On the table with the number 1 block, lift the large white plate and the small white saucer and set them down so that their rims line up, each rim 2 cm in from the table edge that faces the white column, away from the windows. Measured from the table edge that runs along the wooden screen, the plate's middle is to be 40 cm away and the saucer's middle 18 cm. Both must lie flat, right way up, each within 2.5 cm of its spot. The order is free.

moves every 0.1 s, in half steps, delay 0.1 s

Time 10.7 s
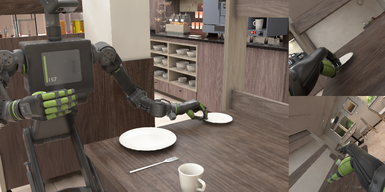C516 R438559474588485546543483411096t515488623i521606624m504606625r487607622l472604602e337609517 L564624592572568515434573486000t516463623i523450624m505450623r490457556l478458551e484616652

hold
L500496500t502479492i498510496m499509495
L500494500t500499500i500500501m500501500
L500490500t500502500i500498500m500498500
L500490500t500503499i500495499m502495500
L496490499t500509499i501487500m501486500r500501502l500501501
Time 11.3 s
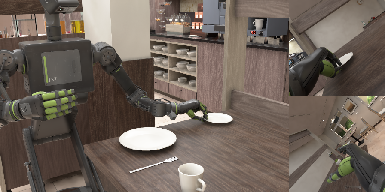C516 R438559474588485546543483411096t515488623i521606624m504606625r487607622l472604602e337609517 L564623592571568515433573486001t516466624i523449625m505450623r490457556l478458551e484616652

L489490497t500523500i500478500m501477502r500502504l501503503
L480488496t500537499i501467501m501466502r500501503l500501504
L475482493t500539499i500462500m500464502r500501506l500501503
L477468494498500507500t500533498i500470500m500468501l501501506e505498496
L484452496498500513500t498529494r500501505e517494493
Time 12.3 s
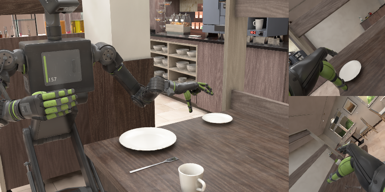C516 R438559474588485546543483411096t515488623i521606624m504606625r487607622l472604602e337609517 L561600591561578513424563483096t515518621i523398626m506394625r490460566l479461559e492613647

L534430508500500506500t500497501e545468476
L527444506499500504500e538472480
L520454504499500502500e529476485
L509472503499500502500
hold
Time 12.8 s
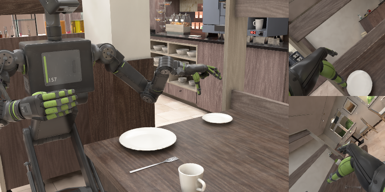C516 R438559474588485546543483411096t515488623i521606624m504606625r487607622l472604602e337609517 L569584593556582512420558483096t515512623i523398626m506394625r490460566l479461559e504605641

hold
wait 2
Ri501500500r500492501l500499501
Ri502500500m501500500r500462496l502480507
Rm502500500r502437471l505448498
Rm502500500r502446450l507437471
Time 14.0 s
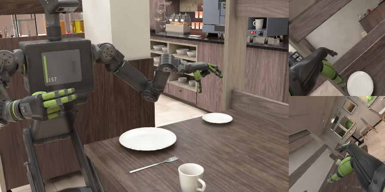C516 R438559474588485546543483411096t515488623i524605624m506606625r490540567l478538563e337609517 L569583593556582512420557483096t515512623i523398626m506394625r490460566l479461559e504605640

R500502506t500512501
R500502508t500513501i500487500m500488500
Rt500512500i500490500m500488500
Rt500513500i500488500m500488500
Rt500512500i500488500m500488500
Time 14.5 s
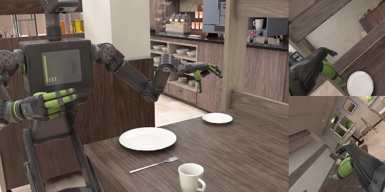C516 R439559475588485546543483411072t515503624i524588625m506591625r490540566l479539560e337609518 L569583593556582512420557483096t515512623i523398626m506394625r490460566l479461559e504605640

Rt500511500i500488500m500488500
Rt500510500i500488500m500488500
Rt500509500i500495500m500488500
R496496501t500509500i500494500m500495500
Rt500503500m500495500
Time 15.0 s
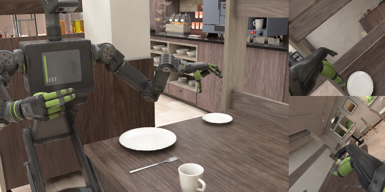C516 R439559475588485546543483411036t515520624i524570626m506572626r490540566l479539560e337609518 L569583593556582512420557483096t515512623i523398626m506394625r490460566l479461559e504605640

Rt500504500
Rt500502499i500498499m500498499
Rt501511497i499495498m500495498r500501498l500500498
Rt500503500i500499500m500498500r500501500l500499500
R498496501502500499500t500507499i500497500m500496499r500501498l500500499
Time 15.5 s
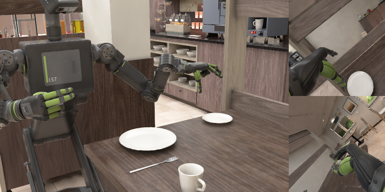C516 R438559475588485546543483411023t515528624i523565625m506566625r490540566l479539559e336609518 L569583593556582512420557483096t515512623i523398625m506394625r490460566l479461559e504605640

R499494504505498496500t501510497i500495499m500495498r500500497l500500497
R503490510511496495500t500497501i500502501m500502501r500500501l500500501
R508484512516494491500i500504501r500500502e503498497
R511478515522490489500r500500502l500500502e505496494
R512474519528488487500r500500501e506498494
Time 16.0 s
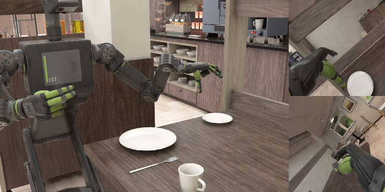C516 R439557476586479546545488411019t516531624i523564625m506565625r490540565l479539559e337609518 L569583593556582512420557483096t515512623i523398625m506394625r490460566l479461559e504605640

R513470523533486484500e507498496
R515468527540482481500e507496496
R516468526546480480500e508496493
R517468528550476480500
R518466530554472479500
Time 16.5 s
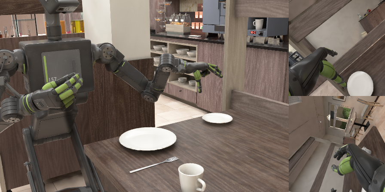C516 R443548482574451546557509419023t515528624i523566626m506566626r490540566l478539559e339608516 L569583593556582512420557483096t515512623i523398625m506394625r490460566l479461559e504605640

R518466530561470479500
R520472531567468479500
R520478530571464480500
R520482530576460481500
R524490530578458482500
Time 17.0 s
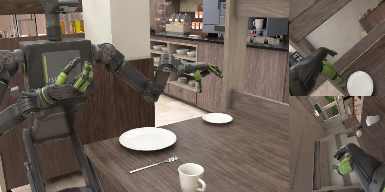C516 R448540489550417524581535453023t515528624i523566626m506566626r490540566l478539559e342607514 L569583593556582512420557483096t515512623i524398625m506394625r490460566l479461559e504605640

R526498530581456484500
R526506532586454486500
R527514534588454488500e513488488
R530524537589454489500e513486488
R531532539591454491500e515488489
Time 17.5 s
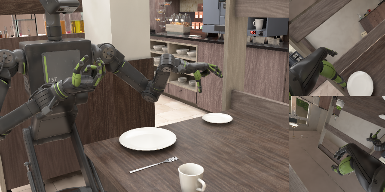C516 R456540496538412472592534519023t515528624i523566626m506566626r490540566l478539559e347605511 L569583593556582512420557483096t515512623i524398625m506394625r490460566l479461559e504605640

R530540543592456495500e515490489
R529548548593458496500e515490489
R529554552592460499500e515488489
R526558557590464501500e514488490
R520562559589468504500e514488491
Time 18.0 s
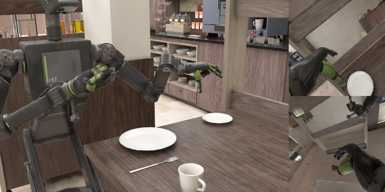C516 R465554506555455430575490565023t515528624i523566626m506566626r490540566l478539559e351602509 L569583593556582512420557483096t515512623i524397625m506394625r490460566l479461559e504605640

R514564560589472504500e512488490
R509566562586476507500e512488490
R502564562582480508500e512488490
R498562561578484509500e512488490
R495560558572488511500e512490492
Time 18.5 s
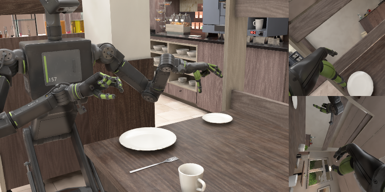C516 R470574522573517434562442554023t515528624i523566626m506566626r490540566l478539559e354600507 L569583593556582512420557483096t515512623i524397625m506394625r490460566l479461559e504605640

R489556554567492513500e512490492
R486552550563496514500e510490493
R482548545557498514500e508490493
R481544541550500512500e508490493
R481540535543502512500e508492493
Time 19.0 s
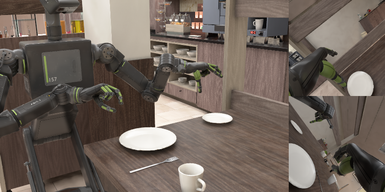C516 R467591538572558463567428517023t515528624i523566626m506566626r490540566l478539559e356597505 L569583593556582512420557483096t515512623i524397625m506394625r490460566l479461559e504605640

R484532528539504511500e509492495
R482528524533504511500e507494496
R486522521526504509500e507494496
R488516514519504507500e506496498
R491512511514502504500e504496499
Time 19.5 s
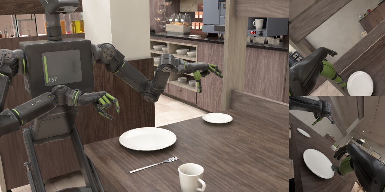C516 R463601546565574483574433491023t515528624i523566626m506566626r490540566l478539559e358596504 L569583593556582512420557483096t515512623i524397625m506394625r490460566l479461559e504605640

R494506506509500501500
hold
R496498501
hold
hold
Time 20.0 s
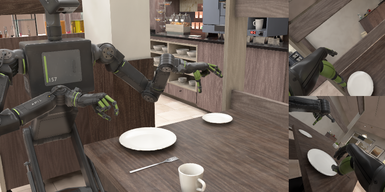C516 R461603548563576488575435485023t515528624i523566626m506566626r490540566l478539559e358595504 L569583593556582512420557483096t515512623i524397625m506394625r490460566l479461559e504605640

R504518499499500498500
R508538498498500494500
R508552498497502490500e480534525
R510556499499500490500
R510558499499500490500
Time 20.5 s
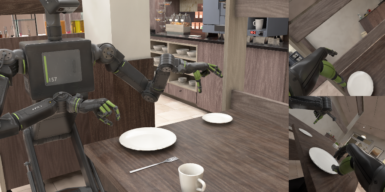C516 R463609547566574487572433486023t515528624i523566626m506566626r490540566l478539559e355600507 L569583593556582512420557483096t515512623i524397625m506394625r490460566l479461559e504605640

R510558499497500490500
R512552498497500490500
R516542497500500492500
R522526495500500494500e512514513
R528512496e524504503
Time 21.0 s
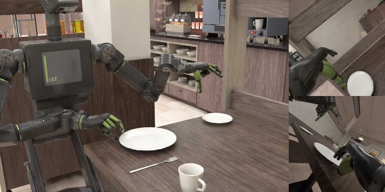C516 R467624547572568486567427487023t515528624i523566626m506566626r490540566l478539559e351609515 L569583593556582512420557483096t515512623i524396625m506394625r490460566l479461559e504605640

R530506495
R529504493t499496501
R527502492t499495501
R523502493t499493501
Rt499493501
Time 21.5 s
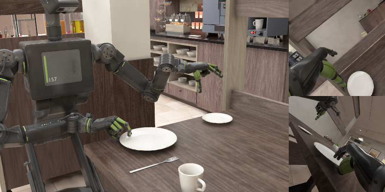C516 R475625546573567486566426487020t516531624i523566626m506566626r490540566l478539559e357610516 L569583593556582512420557483096t515512623i524396625m506394625r490460566l479461559e504605640

R505502496t499492501
Rt499492502
Rt499492502
Rt499494501i500494500m500494500
Rt500496501
Rt500497501i500494500m500494500
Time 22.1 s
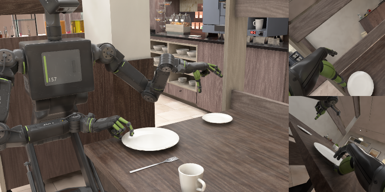C516 R476625546573567486565426487020t515530624i523565626m506565626r490540566l478539559e359610516 L569583593556582512420557483096t515512623i524396625m506394625r490460566l479461559e504605640

Rt500497501i500494500m500494500
Ri500494500m500494500
Ri500494500m500494500
Ri500494500m500494500
Rt500503500i500497499m500498499r500500499
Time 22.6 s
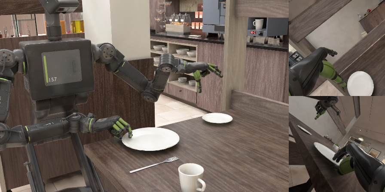C516 R476625546573567486566426487009t515531624i524555626m506555626r490540566l478539559e359610516 L569583593556582512420557483096t515512623i524396625m506394625r490460566l479461559e504605640

Rt501517495i498492496m500493495r500500498l501500498
Rt503531487i496486492m499487491r500500497
R499496498t505538479i495481489m498483489r500500497l501501497
R496482499499500496500m498485490r500500497
R494468500497500490500t505538479i497480490m498482489r500500497l501500498
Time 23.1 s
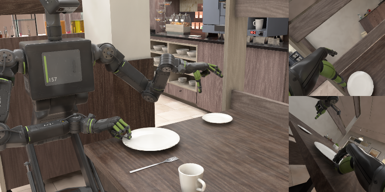C516 R477626545573567486566426487000t515536623i521550624m506550623r490540563l479539557e359610516 L569583593556582512420557483096t515512623i524396625m506394625r490460566l479461559e504605640

R490454503498500486500r500500497l500500498
R487444504497500482500i495479489r500500497l500500498e491498497
R486436502496500480500l500500498
R486434502495500478500r500501497l500501498
R486436502495500478500
